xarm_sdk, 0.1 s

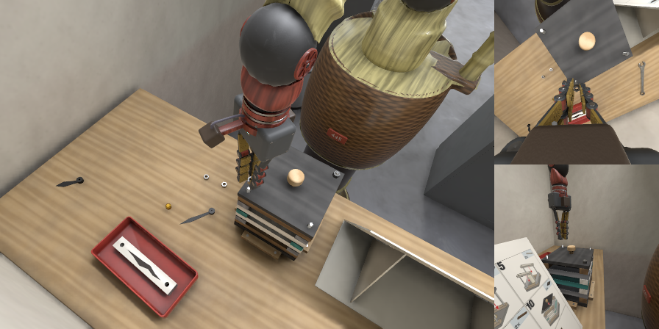R 561 -64 232, 0 0 -100, 40 92 0, 12. Base. Camera 813 66 695, -48 -27 -83, -60 80 8
arm.set_servo_cartesian([561.4, -64.2, 231.6, -179.7, -0.2, 156.7])
arm.set_gripper_position(79)
base.move(0.0, 0.0, 0.0)

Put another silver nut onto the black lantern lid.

arm.set_servo_cartesian([561.5, -64.2, 228.0, -179.7, -0.2, 156.7])
arm.set_gripper_position(41)
